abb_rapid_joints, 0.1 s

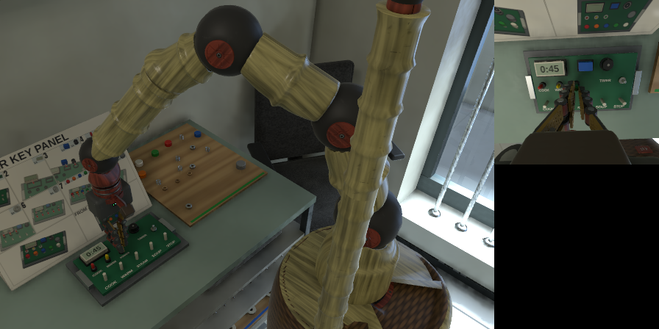R joints -29 19 32 90 0 39 28, 531 276 71, -1 0 -100, 0 -100 0, 7. Torso joints 178. Base. Camera -213 612 946, 53 -57 -63, -72 -70 2
MoveAbsJ [-28.7,19.4,32.0,89.5,0.3,39.1,28.5], vmax, fine, tool0;
g_MoveTo 6.8;
Set_torso [177.6];
Set_base [0.0,0.0,0.0];

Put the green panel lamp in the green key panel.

MoveAbsJ [-28.7,19.6,32.3,89.5,0.5,38.5,28.2], vmax, fine, tool0;
g_MoveTo 6.9;
Set_base [0.1,0.0,0.0];
